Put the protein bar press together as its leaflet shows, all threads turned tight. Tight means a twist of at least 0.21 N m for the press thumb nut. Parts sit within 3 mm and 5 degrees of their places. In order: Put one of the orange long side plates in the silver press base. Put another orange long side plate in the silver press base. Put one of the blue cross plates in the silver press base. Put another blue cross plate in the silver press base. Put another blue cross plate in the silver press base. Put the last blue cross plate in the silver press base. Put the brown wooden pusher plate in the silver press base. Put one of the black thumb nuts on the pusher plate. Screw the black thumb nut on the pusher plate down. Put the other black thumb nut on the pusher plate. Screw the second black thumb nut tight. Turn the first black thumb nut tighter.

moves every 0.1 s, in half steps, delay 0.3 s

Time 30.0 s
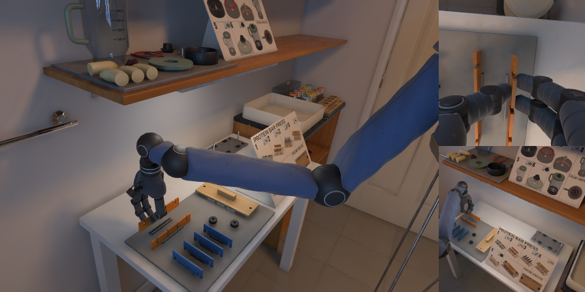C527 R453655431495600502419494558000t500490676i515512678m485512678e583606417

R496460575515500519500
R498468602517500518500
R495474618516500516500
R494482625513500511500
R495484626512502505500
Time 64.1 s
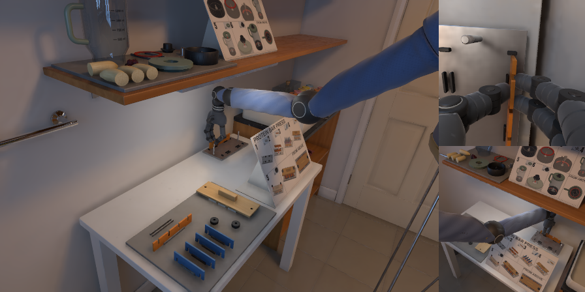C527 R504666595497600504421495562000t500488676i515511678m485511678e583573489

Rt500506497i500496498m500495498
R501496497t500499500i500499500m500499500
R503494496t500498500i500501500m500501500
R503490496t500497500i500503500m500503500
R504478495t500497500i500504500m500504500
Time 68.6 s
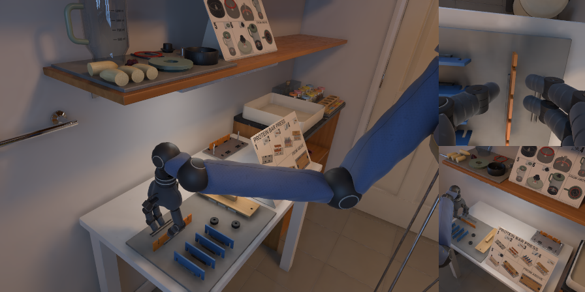C527 R466658421496600504418495557031t500473676i515526678m485526678e594610421

hold
hold
hold
R497506499498502501500t500505500i500495500m500495500
R494518501498504501500
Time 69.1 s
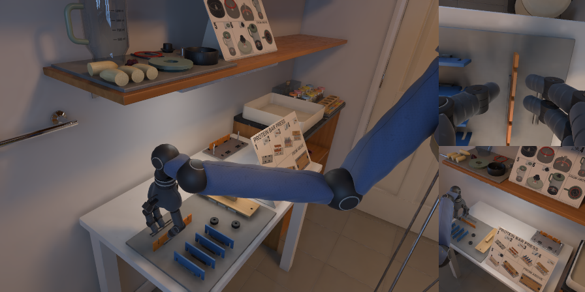C527 R466658421496600503418495557031t500473676i515526678m485526678e594610420

R496526500t500505500i500495500m500495500
R499526498t500505500i500495500m500495500
R501520497500500500500t500505500i500495500m500495500
R502514499t500505500i500495500m500495500
Rt500505500i500495500m500495500
Rt500505500i500495500m500495500
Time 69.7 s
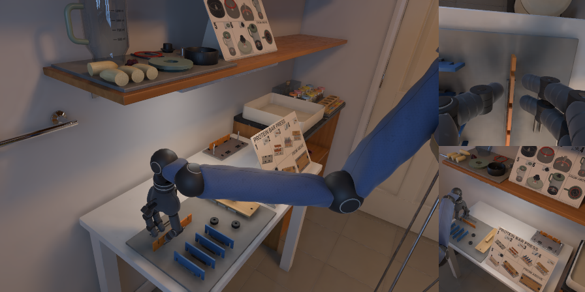C527 R465664422496600502419496558018t500480676i515520678m485520678e594610415

Rt500505500i500495500m500495500
Rt500505500i500495500m500494500
Rt500505500i500495500m500494500
R501494497t500502499i500498499m500498499
R501480497t500506496i500495497m500495497
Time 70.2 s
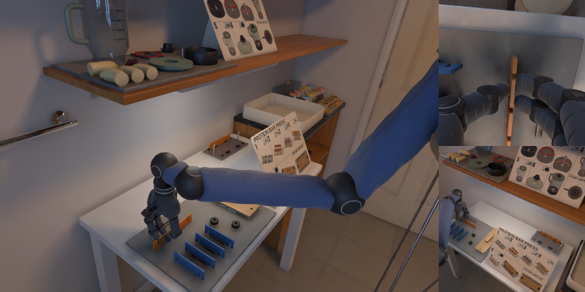C527 R465666422496600502419496558004t500487676i515513678m485513678e594611415

R501462497t500510495i500492496m500492496
R501448497t500512495m500491496
R501448497i500492497
R501464497
R502486499
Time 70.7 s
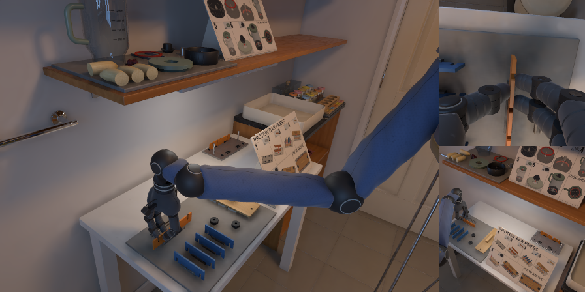C527 R465661422496600502419496558000t500488676i515511678m485511678e593610418

Rt500510495
hold
hold
hold
R501482506504500507500
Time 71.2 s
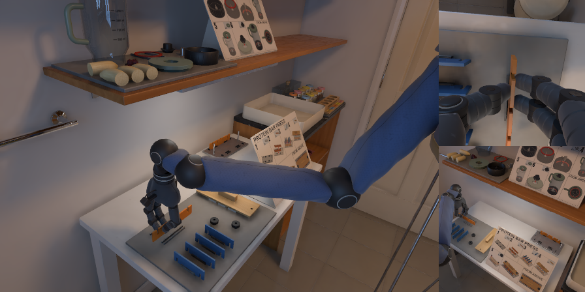C527 R465655422496600502419496558000t500489676i515511678m485511678e593610420

R503466517510500517500
R505458541521500537500
R505456562529500552500
R506448588537500562500
R505444603541500562500
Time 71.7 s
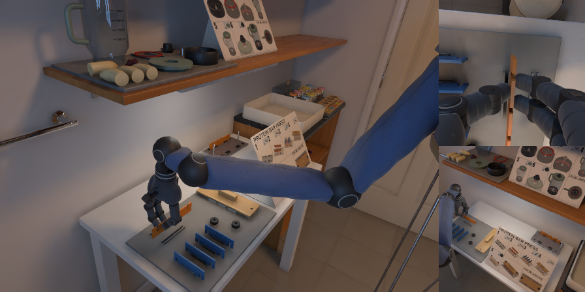C527 R465651425488599507419486558000t500489676i515511678m485511678e599611425

R506452616541502548500
R504464622532506533500
R504478626511520524500
R507492627491538521500
R512498628471560526500
